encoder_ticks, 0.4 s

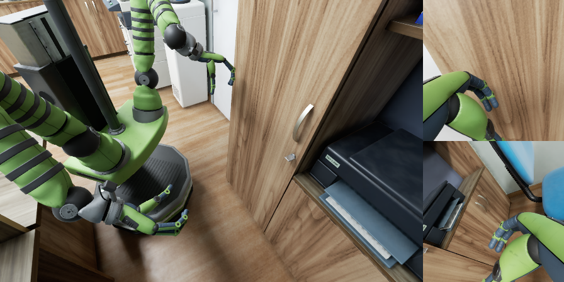R joints 36 -4 -1 138 86 33 -50, 485 -345 833, 42 80 -44, 76 -57 -32, 73, tips 15 -7 146, 23 80 144, 6 81 144. L joints 21 -2 60 128 -71 62 121, 493 131 941, 33 -10 -94, -71 -68 -18, 72, tips 15 7 146, 23 -80 144, 6 -81 144. Torso joints 225. Camera 668 -566 1371, -21 65 -73, 96 29 -1
2463,1997,2042,3624,3028,2423,1477,73,15,-7,146,23,80,144,6,81,144,2287,2030,2732,3500,1240,2753,3423,72,15,7,146,23,-80,144,6,-81,144,225

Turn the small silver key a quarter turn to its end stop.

2419,2079,2088,3572,2909,2332,1740,52,15,5,145,23,68,144,6,68,144,2195,2214,2747,3414,1087,2899,3289,51,15,-7,146,23,-71,144,6,-72,144,225
